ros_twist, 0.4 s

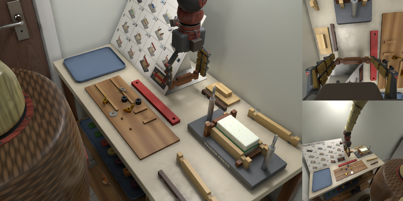R 600 221 89, 1 0 -100, -99 -11 -1, 115. Camera 140 -510 732, 32 69 -66, 91 -42 0

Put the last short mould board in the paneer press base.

twist: {linear: {x: 0.014, y: -0.126, z: 0.193}, angular: {x: 0.00, y: 0.00, z: 0.00}}
gripper: {position: 0.109}
